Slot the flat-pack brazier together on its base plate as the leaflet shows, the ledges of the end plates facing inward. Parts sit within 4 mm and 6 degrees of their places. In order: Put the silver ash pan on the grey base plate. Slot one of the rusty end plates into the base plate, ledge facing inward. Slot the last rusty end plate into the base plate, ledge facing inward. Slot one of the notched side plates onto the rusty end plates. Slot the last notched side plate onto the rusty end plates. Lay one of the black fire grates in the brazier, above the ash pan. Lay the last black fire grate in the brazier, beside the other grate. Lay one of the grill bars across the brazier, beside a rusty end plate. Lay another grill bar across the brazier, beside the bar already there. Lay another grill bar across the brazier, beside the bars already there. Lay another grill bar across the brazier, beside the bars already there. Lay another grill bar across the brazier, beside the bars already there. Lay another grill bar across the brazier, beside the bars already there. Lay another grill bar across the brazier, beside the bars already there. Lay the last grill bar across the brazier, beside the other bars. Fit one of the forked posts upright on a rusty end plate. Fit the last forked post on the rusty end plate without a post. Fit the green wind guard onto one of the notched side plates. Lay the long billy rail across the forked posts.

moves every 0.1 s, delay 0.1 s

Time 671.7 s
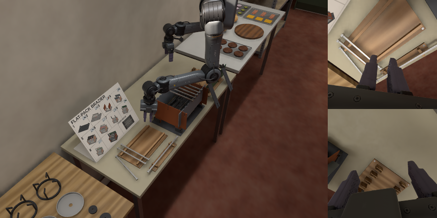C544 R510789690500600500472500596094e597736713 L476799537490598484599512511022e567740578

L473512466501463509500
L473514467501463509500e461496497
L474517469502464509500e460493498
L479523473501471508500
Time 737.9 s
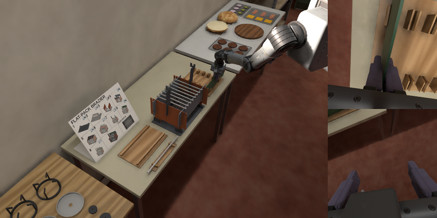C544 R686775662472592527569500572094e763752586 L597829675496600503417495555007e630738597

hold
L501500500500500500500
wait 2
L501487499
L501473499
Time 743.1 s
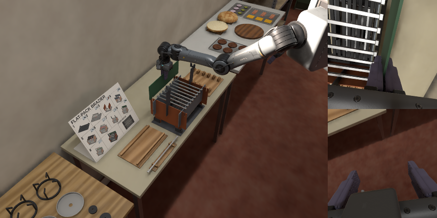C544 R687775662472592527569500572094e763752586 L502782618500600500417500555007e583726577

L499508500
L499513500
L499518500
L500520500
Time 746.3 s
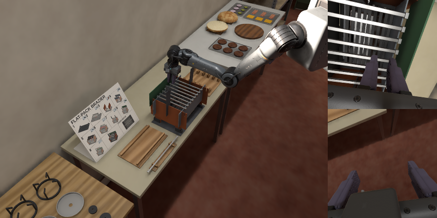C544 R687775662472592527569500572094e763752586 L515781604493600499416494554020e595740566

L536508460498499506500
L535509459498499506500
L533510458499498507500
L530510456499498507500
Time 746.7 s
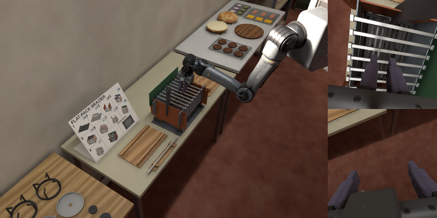C544 R687775662472592527569500572094e763752585 L530784586482598497416487553020e613751547

L524511453499499506500e541504465
L517511451499499506500e541501474
L508511449499499507500
L500512448499499507500
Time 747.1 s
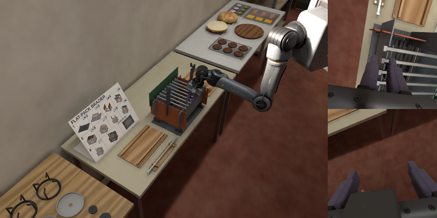C544 R686775662472592527569500572094e763752585 L540789565472596495417478551020e633753532

L490511449499499507500
L482510450499499507500
L476510452498499507500
L471510454498498507500
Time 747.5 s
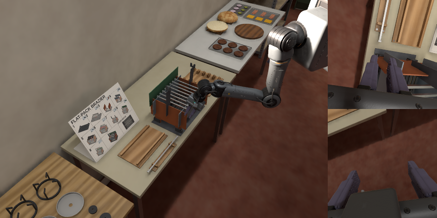C544 R687775662472592527569500572094e763752585 L535794542462592494419470550020e645754540

L468511457499498507500
L466514459499499507500e472500518
L466519462499499508500e469499510
L467525465500499508500
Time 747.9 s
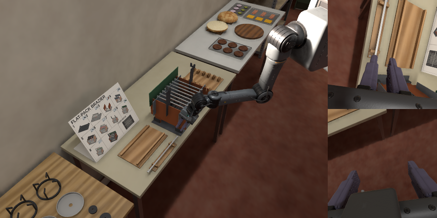C544 R687775662472592527569500572094e763752585 L521800522453588491421463549020e636754550

L470532469500499507500
L472538475499499507500
L476544484499499507500e476495488
L481546490500499507500e476494490
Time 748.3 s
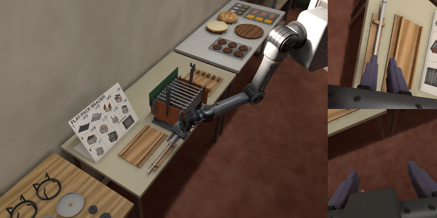C544 R686775662472592527569500572094e763752585 L508816509444582490425455549020e624753547

L487540498e479494491
L492531501500500502500e483495493
L495517502
hold
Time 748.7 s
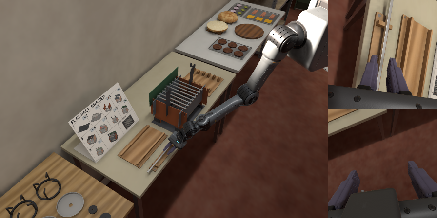C544 R686775662472592527569500572094e763752585 L504832508440579489427451548020e614751543

hold
hold
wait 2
L494509504
L490518507
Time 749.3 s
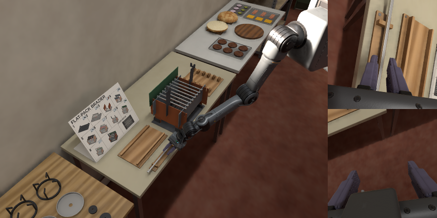C544 R687775662472592527569500572094e763752586 L503832508440579489427451548020e614751543

L489518507
L492516505
L496510503
hold
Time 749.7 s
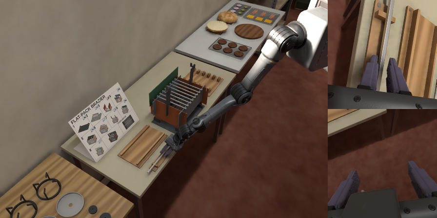C544 R686775662472592527569500572094e763752585 L499840511439579489428451548020e605747540

hold
hold
L500500499500499500480
hold
hold
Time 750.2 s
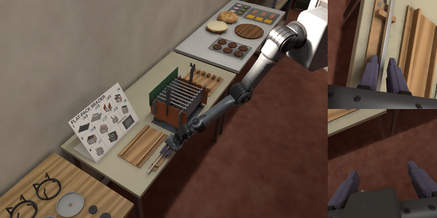C544 R687775662472592527569500572094e763752586 L499840511440579489427451548020e604747540

hold
hold
hold
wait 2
R500498500 L500497500e500498502
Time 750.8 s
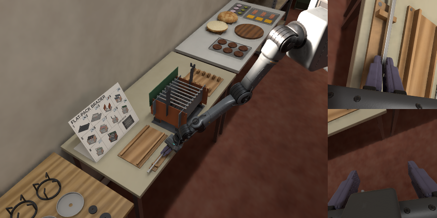C544 R687775662472592527569500572094e763752586 L499840511440579489427451548010e604747540

R500491500e500491500 L500490500e500491502
R500483500e500483500 L499482501e501483501
R499478500e499480500 L499477500e502481501
R500477500e499480500 L500476500e504482501
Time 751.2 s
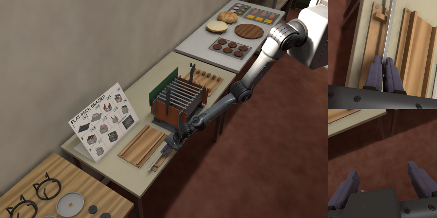C544 R687771662472592527569500572094e763748586 L499836511440579489427451548010e604743540

R500479500e499480500 L501479500e503482501
R500485500e502480500 L500484500e497479499
R500493500e502487500 Le496485498
L500498500
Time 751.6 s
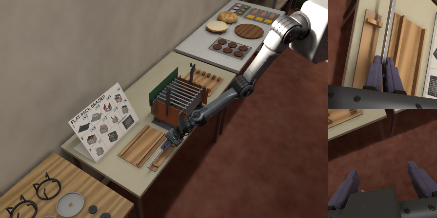C544 R687762662472592527569500572094e763739586 L499827511440579489427451548010e604734540

R500500500
hold
hold
L499488500
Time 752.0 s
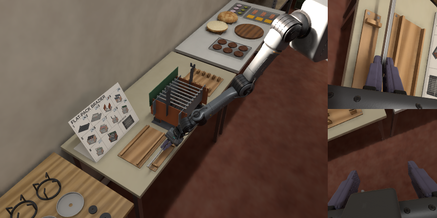C544 R687762662472592527569500572094e763738585 L499827511440579489427451548010e604733540

L499475500
L500465500e520509512
L500458500e520508512
L499455500e517506510
